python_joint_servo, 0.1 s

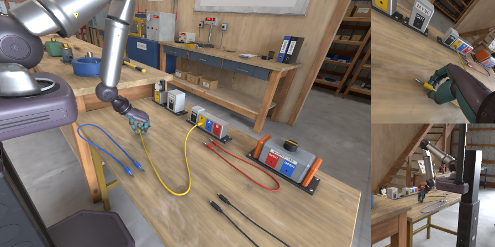R joints -5 61 5 134 22 -53 8, 390 31 15, 3 6 -100, 94 -33 0, 10, tips 15 33 124, 24 59 125, 6 56 125, -10 40 65, -21 39 59. Torso joints 770. Base. Camera 53 -588 460, 62 61 -49, 73 -68 9
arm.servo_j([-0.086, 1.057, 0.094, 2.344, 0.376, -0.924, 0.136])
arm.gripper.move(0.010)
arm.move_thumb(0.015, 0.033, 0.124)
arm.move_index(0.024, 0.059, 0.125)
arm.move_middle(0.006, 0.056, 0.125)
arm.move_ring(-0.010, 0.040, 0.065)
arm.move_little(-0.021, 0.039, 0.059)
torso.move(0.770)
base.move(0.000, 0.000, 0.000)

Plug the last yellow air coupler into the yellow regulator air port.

arm.servo_j([-0.088, 1.035, 0.095, 2.352, 0.383, -0.911, 0.131])
arm.gripper.move(0.000)
arm.move_thumb(0.017, 0.054, 0.117)
arm.move_index(0.022, 0.049, 0.122)
arm.move_middle(0.005, 0.048, 0.121)
arm.move_ring(-0.010, 0.040, 0.063)
arm.move_little(-0.020, 0.039, 0.056)
